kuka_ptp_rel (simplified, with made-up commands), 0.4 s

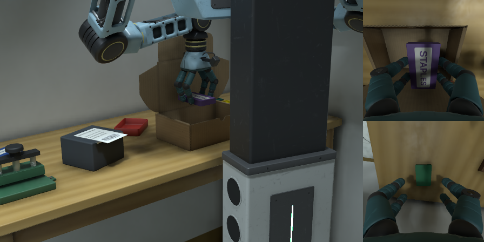R joints 14 49 -23 91 50 -87 -9, 442 -379 900, 0 0 -100, 91 41 0, 70, tips 19 -43 131, 19 43 131, -19 43 131, -19 -43 131. L joints 38 11 -72 98 40 -98 -1, 349 -27 923, 0 0 -100, -25 97 0, 51, tips 19 33 131, 19 -34 131, -19 -34 131, -19 34 131. Torso joints 842. Base. Camera -956 578 1274, 88 -38 -28, -40 -92 -2

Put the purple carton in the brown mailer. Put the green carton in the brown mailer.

R: PTP_REL {A1 -0.15, A2 -1.26, A3 -0.99, A4 -2.40, A5 -1.13, A6 2.12, A7 -0.81}
R: GRIP(70.9)
L: PTP_REL {A1 0.01, A2 -0.06, A3 0.00, A4 -0.03, A5 0.00, A6 -0.03, A7 0.02}
L: GRIP(36.1)
